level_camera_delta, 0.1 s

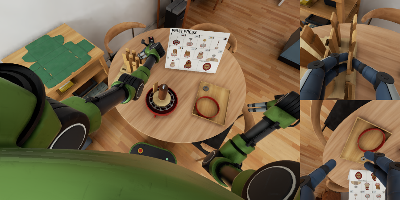R 552 619 250, -3 95 32, -100 0 -9, 55, tips 0 -36 145, 12 36 147, -12 35 147. L -72 744 731, -65 71 27, 39 0 92, 2, tips 0 9 144, 12 -10 146, -12 -10 146. Base. Camera 1619, 0 91 42, 100 0 0

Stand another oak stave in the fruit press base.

R500500500500500500501t500499500i500500500m500500500 L501487500500500500498t500485492i500514494m500514494 B500500500
